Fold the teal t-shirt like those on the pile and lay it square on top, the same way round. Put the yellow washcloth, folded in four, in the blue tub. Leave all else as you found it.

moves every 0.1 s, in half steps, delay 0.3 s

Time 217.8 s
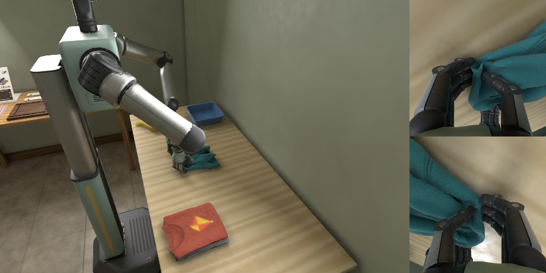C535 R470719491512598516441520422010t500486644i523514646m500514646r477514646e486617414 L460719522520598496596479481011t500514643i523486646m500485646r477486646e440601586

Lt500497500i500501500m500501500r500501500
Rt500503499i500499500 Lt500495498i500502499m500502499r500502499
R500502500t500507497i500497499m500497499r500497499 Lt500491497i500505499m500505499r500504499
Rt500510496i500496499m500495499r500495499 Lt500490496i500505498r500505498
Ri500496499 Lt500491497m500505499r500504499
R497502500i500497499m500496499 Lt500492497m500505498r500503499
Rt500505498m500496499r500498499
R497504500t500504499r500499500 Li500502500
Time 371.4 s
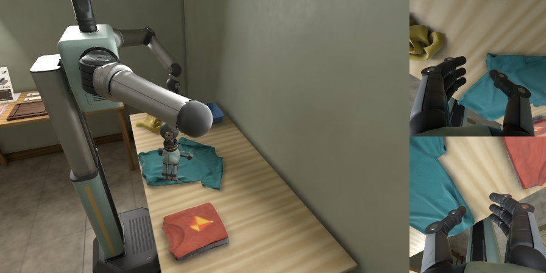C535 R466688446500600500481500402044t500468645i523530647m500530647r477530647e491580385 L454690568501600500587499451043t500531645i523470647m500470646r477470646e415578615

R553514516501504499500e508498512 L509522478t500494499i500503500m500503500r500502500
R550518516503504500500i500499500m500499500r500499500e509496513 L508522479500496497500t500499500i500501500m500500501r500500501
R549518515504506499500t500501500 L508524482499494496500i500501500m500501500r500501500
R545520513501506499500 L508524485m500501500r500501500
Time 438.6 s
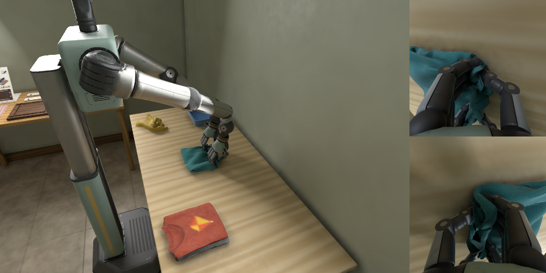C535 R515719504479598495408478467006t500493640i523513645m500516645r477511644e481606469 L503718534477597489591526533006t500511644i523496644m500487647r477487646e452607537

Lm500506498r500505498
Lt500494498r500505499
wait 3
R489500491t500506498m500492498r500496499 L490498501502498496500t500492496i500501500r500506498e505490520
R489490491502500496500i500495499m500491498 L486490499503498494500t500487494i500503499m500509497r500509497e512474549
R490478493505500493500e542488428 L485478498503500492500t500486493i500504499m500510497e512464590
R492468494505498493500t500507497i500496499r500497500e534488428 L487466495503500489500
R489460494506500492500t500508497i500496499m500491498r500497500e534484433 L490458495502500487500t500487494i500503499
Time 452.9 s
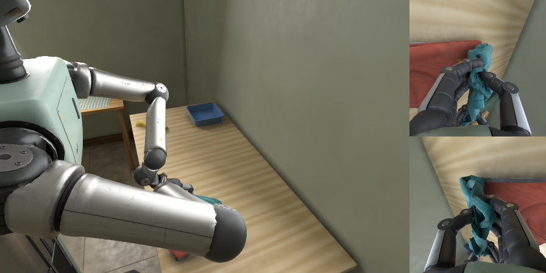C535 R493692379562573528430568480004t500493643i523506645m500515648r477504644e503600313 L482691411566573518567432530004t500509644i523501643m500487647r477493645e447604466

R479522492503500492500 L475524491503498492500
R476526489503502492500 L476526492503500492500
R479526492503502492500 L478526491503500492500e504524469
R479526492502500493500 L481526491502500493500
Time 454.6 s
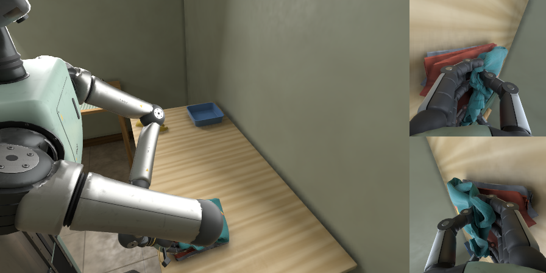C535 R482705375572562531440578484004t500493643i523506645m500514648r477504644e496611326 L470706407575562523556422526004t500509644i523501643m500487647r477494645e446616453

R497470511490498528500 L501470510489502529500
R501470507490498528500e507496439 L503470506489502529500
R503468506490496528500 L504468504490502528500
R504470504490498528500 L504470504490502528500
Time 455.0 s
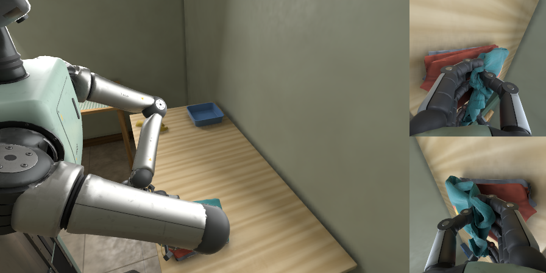C535 R482701377561574527428567479004t500493643i523506645m500515648r477504644e499608315 L470701409565574518568433530004t500509644i523501643m500487647r477494645e449606461

R507470505490498528500 L506470503489502529500
R507470505489498526500 L508470503489502529500t500487494
R507470505491498525500 L510472502489502526500
R507476502491498522500e516466499 L507476502491502522500
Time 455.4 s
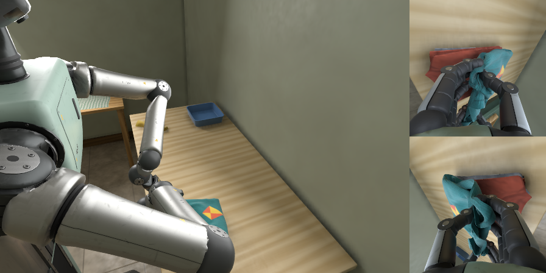C535 R483696378543587522416548474003t500494642i523506645m500515648r477504644e499607306 L471695410548587511581451533004t500508643i523501643m500487648r477493645e452591467

R506480500492498518500e517464503 L504480502495502518500
R504484502495500513500e514468506 L503484500495502513500r500506497
R500492500498500507500t500511495e508480503 L500492500497500508500m500514495
Re503494500 Li500502500
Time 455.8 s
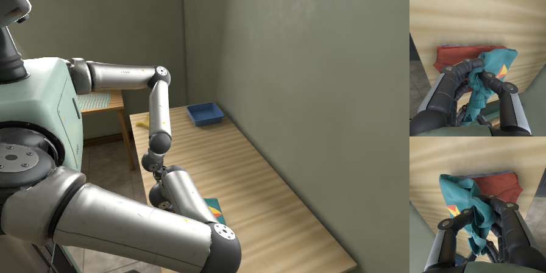C535 R484690379527595517410531469003t500494642i523506645m500515648r477504644e503600306 L473690411531595504589469535003t500507643i523501643m500486648r477493646e451582472

L497498500500500500500
R499498499 L499498499
Rm500486495 Lt500488494
R497498500 L496500498
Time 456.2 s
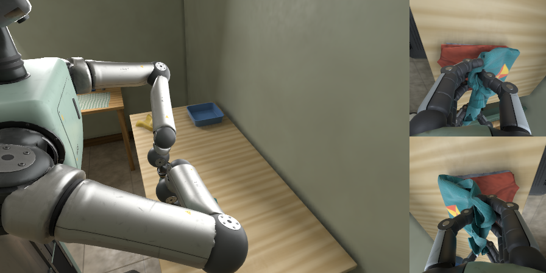C535 R485689379522596515409526469003t500494642i523507645m500515648r477504644e504598307 L473689411526596502590475535003t500507643i523501643m500486648r477493646e451581473

R492500500500500497500 L492500500502500496500
R486502499502500493500r500497499 L485500498502500493500
R479504498503502489500i500495498 L477504496505498490500
R473506495505502487500e496506523 L472508496505498487500
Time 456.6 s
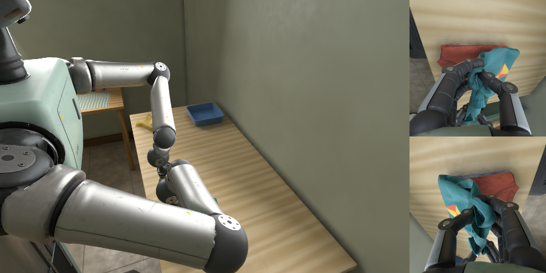C535 R484689379523596516409527469003t500495642i523507645m500515648r477504644e504598307 L473689411527596503590473535003t500507643i523502643m500486648r477493646e451582473

R475510493505500485500e497502530 L472510496506500486500
R479510495505500485500e497504530 L475510493506500486500
R483512494505502485500e493514525 L479512492506498486500
R486514491505502485500e489522518 L483514491505498485500
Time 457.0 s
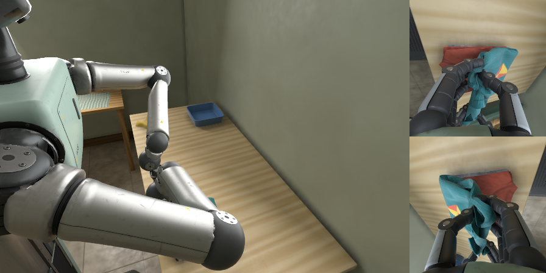C535 R480691378532593518412536470003t500494642i523506645m500515648r477504644e503600312 L468690410536593506587465534004t500507643i523502643m500486648r477493646e452586470

R488518490505502485500e487528512 L485518490506498483500e511538462
R488522490506500483500e486530508 L485520490506498483500e509544456
R489522491506500483500e484534501 L489520488506498483500
R492522491505502485500e485534498 L491522487506500483500
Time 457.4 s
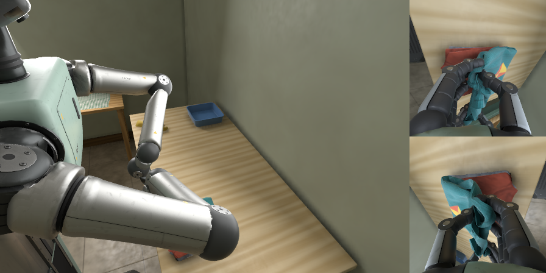C535 R477694377542588521416547473003t500494643i523506645m500515648r477503644e501604316 L465694409545588510582454534004t500507643i523502643m500486648r477493645e454593463

R493522493505502485500t500512494e486524499 L493524487506500483500e473576479
R493522493506502486500e493512507 L495524491505498485500e452582498
R496520496506502486500e498504518 L496524496505498485500e452570504
R496520496505500487500 L496522496505500485500e460550498
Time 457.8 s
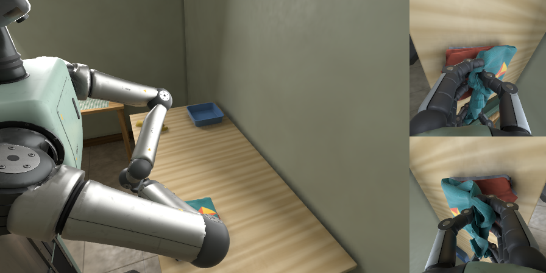C535 R476699375552582525422557475003t500494643i523506645m500515648r477503644e497612316 L464699406556582514576443532004t500508643i523502643m500486648r477493645e451606456

R499520496505500487500 L496520496506500486500e476532492
R499518496503500489500 L497518494505498487500e492518486
R500512494503502492500 L497514494503498492500e502506485
R499508496503500494500 L499508496502500493500e506500489
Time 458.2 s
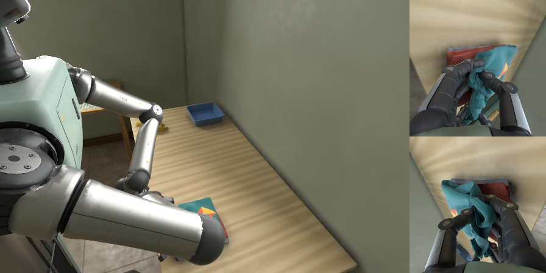C535 R476704374560575527427565478003t500494643i523506645m500515648r477503644e496613321 L464704405564575518569434530004t500508643i523502643m500486648r477494645e442619456

hold
hold
hold
hold
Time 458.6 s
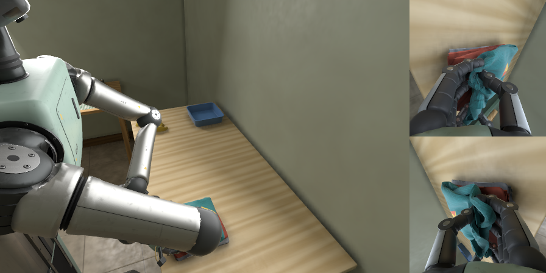C535 R477706374563572529431569480003t500494643i523506645m500515648r477503644e494614324 L464707405567571519566430529004t500508643i523502643m500486648r477494645e442621454

hold
R499500499 L499500499
R499502499t500507496i500498499m500488496r500501500 Lt500491496i500498501m500512496r500503499
Rt500497500i500504501m500495498r500507502 L497500500t500501499i500490502m500505497r500497500
R499500499499502499500t500494502i500505502 L496500498501500501500t500504501i500488503m500504498r500496501e506490503
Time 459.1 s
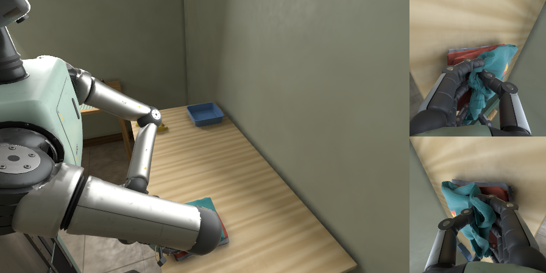C535 R477706373563572529430569480003t500494643i523506645m500515648r477503644e495613324 L464706405567571519566430529004t500508643i523502643m500486648r477494645e442620454

R497500500t500490502i500508501m500500498r500510502 Lt500508501i500486502m500500498r500493501e507488505
Rt500493502i500505501m500498498r500506501 Lt500506502i500490502m500501499r500496502
Rt500491501i500506500m500502499r500506501 L497498500t500508501i500493501m500498499r500494501
Rt500491500i500507500m500506500r500507500 Lt500510501i500493500m500494500r500493500
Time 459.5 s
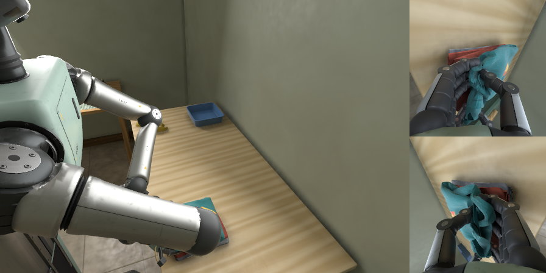C535 R477707373564572528431569480008t500488644i523511646m500514647r477510646e494615324 L464707405567572520566431529007t500512644i523491646m500487647r477489646e442619455

Rt500494500 Lt500507500
Rt500497500 Lt500503500
Li500497500m500498500
Rt500498500i500504501m500502500r500502500 Lt500501500i500496501m500498500r500498500
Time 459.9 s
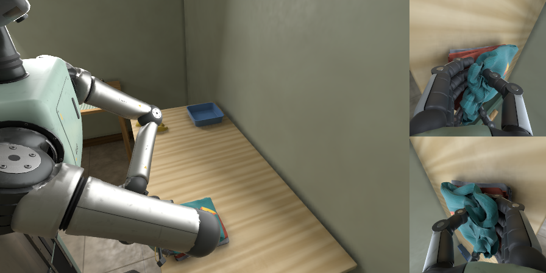C535 R477707373564572528431569480021t500479645i523517646m500518646r477518646e494615324 L464707405567572519566431529020t500521645i523483646m500483646r477482647e443619455

Ri500505501r500502500 Lt500502500i500495501m500497500r500498500
Ri500506501 L496498498i500495501r500498500
Li500495500
Rt500498500i500506500m500502500r500501500 Li500496500r500499500
R496498498t500498500i500507500m500503500r500502500 Lt500502500i500495500m500498500r500498500
Rt500498500i500507500 Li500495500r500498500
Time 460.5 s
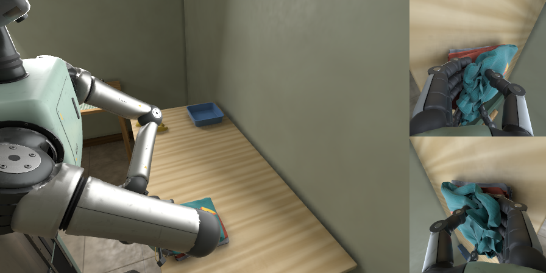C535 R477707373564572528431569480026t500477645i523520647m500521646r477521646e494615324 L463707405567572519566431529027t500523645i523479647m500479647r477479647e442619455

Ri500507501m500501500
Rt500498500i500507501m500501500r500502500 Li500496501m500499500r500499500
Rt500497500i500507501m500502500r500503500 L496498498t500503500i500494501m500498500r500497500
R496498498t500498500r500502500 Lt500502500i500495501r500499500
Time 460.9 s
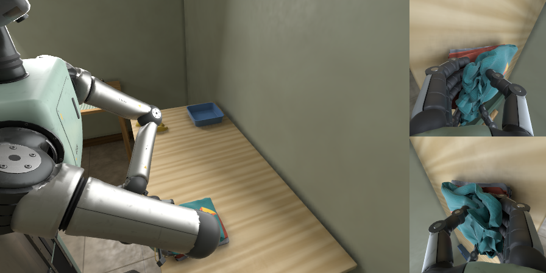C535 R477707373564572528431569480030t500475645i523524646m500524646r477523646e494615323 L463707405567572519566431529030t500525645i523476646m500477647r477477647e442619455

Rt500496500i500509501m500504500r500503500 L496498498t500504500i500492501m500496500r500496500
R496498498t500497500i500509501m500503500 L496496498
R496498498r500502500 Li500492501
Ri500508501
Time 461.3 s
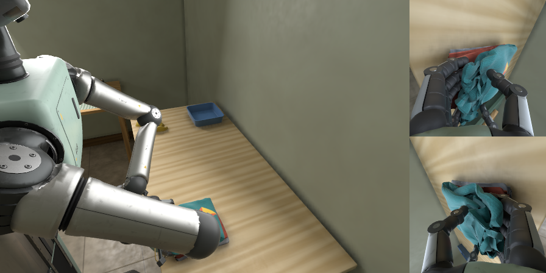C535 R476706373564572528431569480034t500473645i523526646m500525646r477525646e494615322 L463707405567572519566431529034t500527645i523474646m500475647r477475647e442620455

hold
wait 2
R489500497t500499500i500508501m500501500r500501500 L490498495t500501500i500493501m500499500r500499500
R480500494t500498500m500502500r500502500 L483498494
R471498492503500500500t500497500i500511501m500503500r500504500 L475498491t500504500i500491501m500497500r500497500
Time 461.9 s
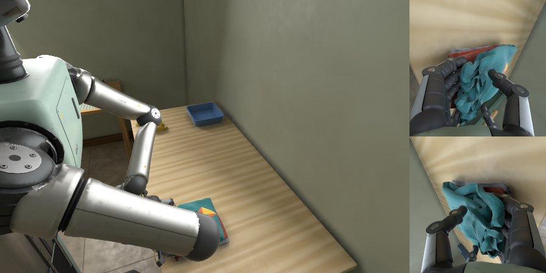C535 R476706373564572528431569480040t500470645i523529646m500528647r477527647e494615322 L463706405567572519566431529039t500529645i523472646m500472647r477472647e441620456

R465498489t500499500i500509501m500501500r500502500 L468498489t500501500i500493501m500499500r500499500
R462498489501498501500t500497500i500511501m500502500r500503500 L467498487497500500500t500503500i500491501m500497500r500497500
R464498487t500498500m500502500 L467498487i500493500
R465496489500500503500i500503500r500501500 L467496487499500501500i500502500
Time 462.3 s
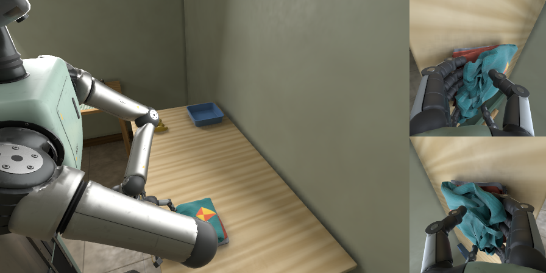C535 R472706372564572528431569480043t500469645i523530646m500530647r477530647e491620318 L459706403567572519566431529042t500531645i523469647m500471647r477470647e435624458

R464494487i500495499 L467494487500500503500i500505499
R467494487500500503500i500493499 L469494487500500503500
R471494489 L472494490
R478494493i500497500 L479494492499500501500i500502500
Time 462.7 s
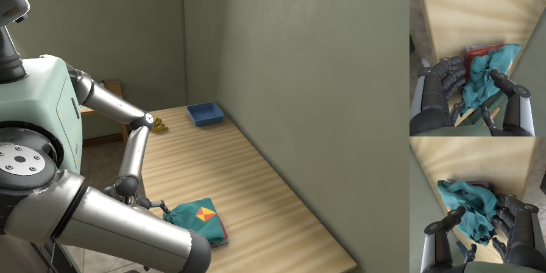C535 R465706369562573528430568480047t500467645i523539647m500531647r477532647e487624313 L452706400566573518567432530046t500533645i523464647m500469647r477468647e429629459

R485496495500500500500 L485496495
R490498495
L496498498
hold
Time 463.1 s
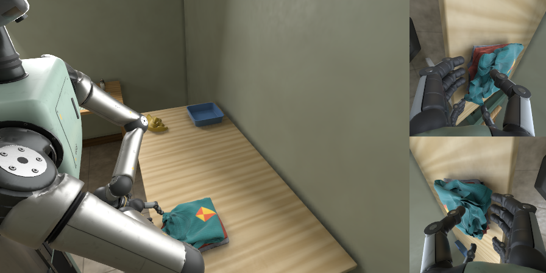C535 R459705367561574528429567479047t500467645i523532646m500532647r477532647e485627310 L447705398565574518568433530047t500533645i523468647m500468647r477468647e425631460

hold
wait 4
R497488497497500508500t500499500i500501500m500501500r500501500 L497488503498500507500
R496474493494498517500t500498500r500502500 L497474506495502515500t500501500i500499500m500499500r500499500
R499462490491498525500t500497500i500502500m500502500 L494462508491502525500t500503500i500498500m500498500r500498500
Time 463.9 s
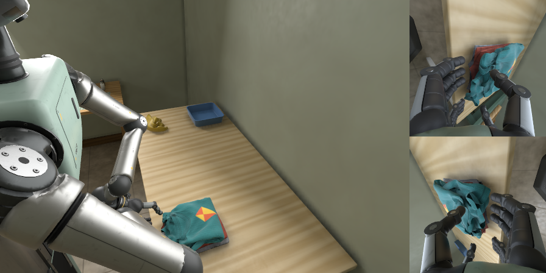C535 R459705367561574528429567479047t500467645i523532646m500532647r477532647e485627310 L447704398565574518568433530047t500533645i523468647m500468647r477468647e425631460

R502454487489498529500t500499500i500501500m500501500r500501500 L494454511490502531500t500501500i500499500m500499500r500500499
R503460489491498525500t500496500i500503500m500504500r500503500 L495462510492502524500t500504500i500497500m500497500r500497500
R503474492494498514500t500497500i500503500m500503500r500503500e448512409 L498474510495502515500i500497500m500497500r500497500e410512526
R504480499498498510500e449512436 L503480503495502510500i500497500m500497500e423512511
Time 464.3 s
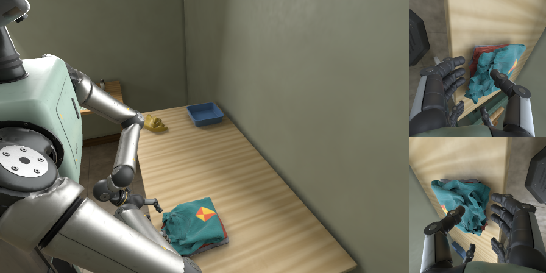C535 R459699366550583524420555475050t500465645i523533646m500533647r477533646e482627291 L446699400554583514577445532049t500534645i523467647m500467647r477467647e410632471

R508480503498498510500e431522444 L504484504495502510500r500498500e417520495
R507482502498498510500e407530447 L505482506495502507500e410524480
R506480503498498507500e387536457 L503480503495500507500e404528464
R509480498498498507500t500499500i500501500m500501500r500501500e367538471 L503480506497500508500t500501500i500499500m500499500r500499500e396528446
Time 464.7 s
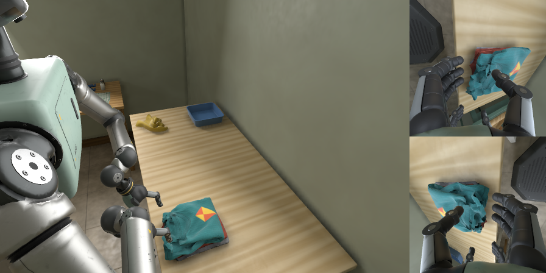C535 R459694364538590521414543472055t500463645i523535646m500535647r477535646e466632273 L446694401543590509584457534054t500537645i523465647m500465647r477465647e389636473

R513476502497498508500t500497500i500503500m500503500r500503500e342542497 L508480509497502508500t500503500i500497500m500497500r500497500
R521478497495498510500e323542527 L514480515497502511500
R526480495495500510500i500502500 L518480519497500511500r500498500e419532362
R527482491495500510500 L513484523497500511500
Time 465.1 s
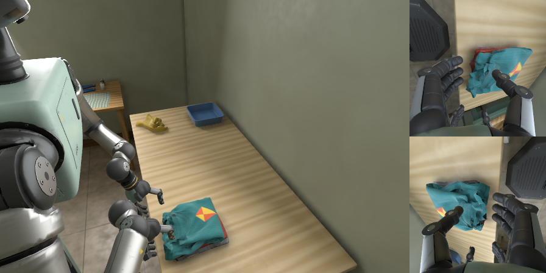C535 R461690364531593519412536470056t500462645i523536646m500536646r477536646e435641267 L447690403536593506587464534055t500537645i523464647m500464647r477464646e366642460

R528482495495500510500e403518592 L518482522498500510500
R534480498494500511500t500498500i500502500m500502500r500502500e438516604 L522480523497500514500t500502500i500498500m500498500r500498500e509512377
R551472499491500517500e468520639 L538472533494502520500e553516366
R562468500491498522500e507520655 L547470539492502524500e594516375
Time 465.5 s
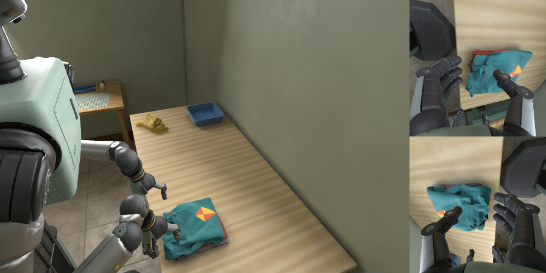C535 R466687362523596516409527469060t500460645i523538646m500538646r477538646e401647285 L450687407528596503590473534060t500539645i523462647m500462647r477462646e352647428

R558470504492498521500t500498500i500502500m500502500r500502500e539516625 L547472533494502520500t500502500i500498500m500498500r500498500e602512425
R546478506494498514500e549512580 L539478524494502514500e582510476
R524486505495500507500e534506537 L521486514498500507500m500499500e544508500
Re515502510 Le515502505
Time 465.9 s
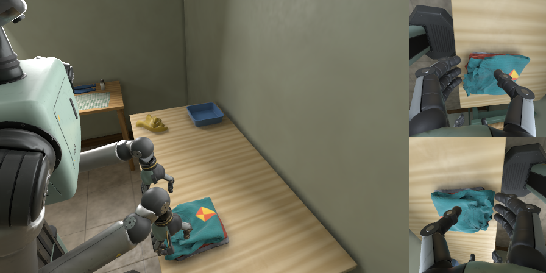C535 R476682361509599511407512467063t500459645i523540646m500540646r477540646e399650314 L457682415514599498593488535063t500541645i523460647m500460647r477460646e367650403

hold
R496496501 L496498496500500500500
hold
hold
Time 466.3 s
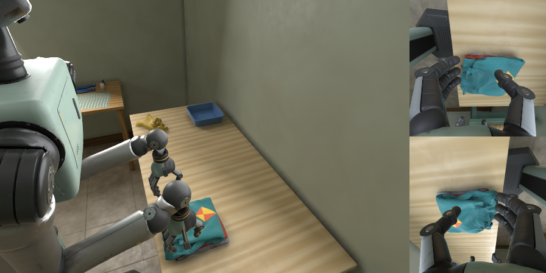C535 R481680361504600509406506466065t500458645i523541646m500541646r477541646e403651319 L461680417509600496594493535065t500542645i523459647m500459647r477459646e372651403

hold
hold
hold
R497498500
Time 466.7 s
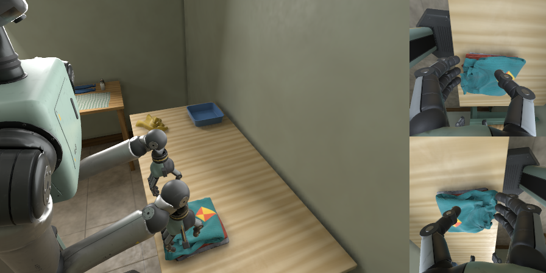C535 R481680362504600508406506466065t500458645i523541646m500541646r477541646e404651319 L461680417509600496594493535065t500542645i523459647m500459647r477459646e373651403

hold
hold
R493504507502500493500t500502500i500498500m500498500r500498500 L497502494505500493500t500499500i500502500m500502500r500502500
R484506515505500485500t500504500 L498506486506498486500t500496499
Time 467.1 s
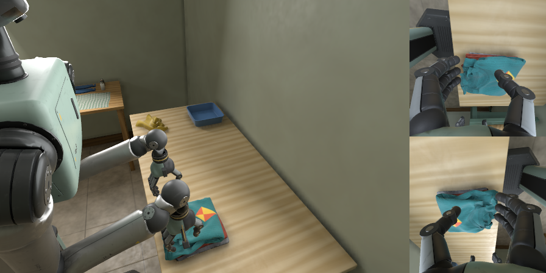C535 R481679362504600509406507466065t500458645i523541646m500541646r477541646e404651319 L461680417509600496594493535065t500542645i523459647m500459647r477459646e373651403

R475512523508500476500t500501500m500499500 L497510479509498478500t500499500i500501500m500501500r500501500
R471516530510502472500t500504500i500496500m500496500r500496500 L495514474512498472500t500496500i500504500m500504500r500504500
R473520530510502472500t500505500i500495500m500495500r500495500 L495520474514500471500t500495500i500505500m500505500r500505500
R479522527510500472500t500505500i500495500m500495500r500495500e631484359 L501522477512500472500t500495500i500505500m500505500r500505500e501482687
